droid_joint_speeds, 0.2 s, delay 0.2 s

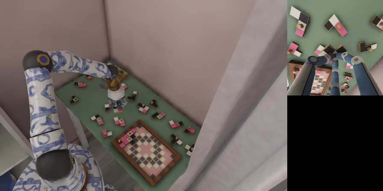R joints -18 56 -54 106 57 46 -3, 490 -191 843, 2 -10 -100, 48 -87 9, 7, tips 0 -11 146, 10 6 146, -10 6 146. Torso joints 545. Base. Camera -230 -248 1784, 64 -7 -77, -7 -100 3

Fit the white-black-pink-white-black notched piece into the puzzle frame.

[0.25, -0.11, -0.13, 0.53, 0.24, -0.15, -0.09, 1.00, 0.000, 0.000, 0.000, 0.000, 0.000, 0.000, 0.000, 0.000, 0.000, 0.006, 0.000, 0.000, 0.00]
